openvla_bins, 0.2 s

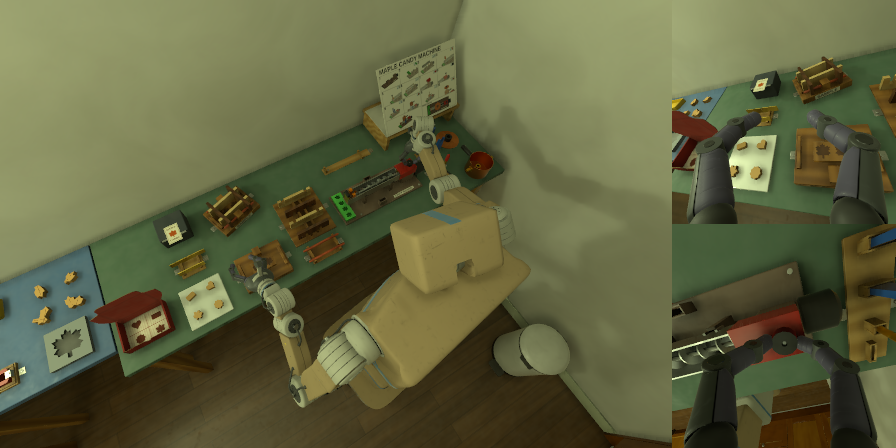R 330 -276 1472, -1 44 90, 98 -17 9, 22, tips 0 -19 145, 0 20 146. L -318 130 1121, -65 -43 62, 76 -40 52, 51, tips 0 34 145, 0 -33 146. Base. Camera 1303, 1 -45 -89

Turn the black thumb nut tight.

127 128 129 126 168 210 15 128 128 128 128 128 128 128 128 128 128 128 128 103 128 128 128 128 128 128 128 128 128
